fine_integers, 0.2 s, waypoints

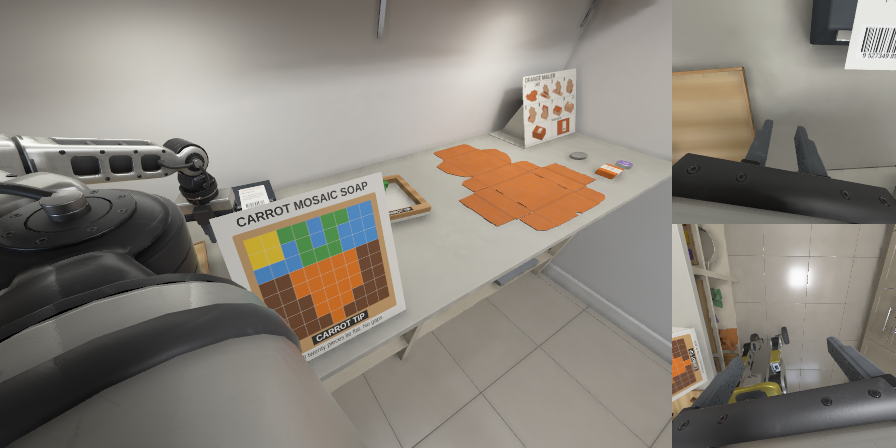R 368 -253 393, 0 0 -100, 0 -100 0, 110. L 164 565 74, 1 -1 -100, 86 -52 2, 30. Base. Head 49 42. Camera 96 63 495, 49 56 -67, 75 -66 0
36800,-25277,39311,31408,-8,-29,11000,16357,56475,7411,27244,15358,104,3011,0,0,0,8499,7345

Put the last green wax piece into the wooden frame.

36709,-25341,39328,31417,-7,4,11000,16297,56422,7451,27245,15337,91,3011,-4617,-297,1133,8486,7344
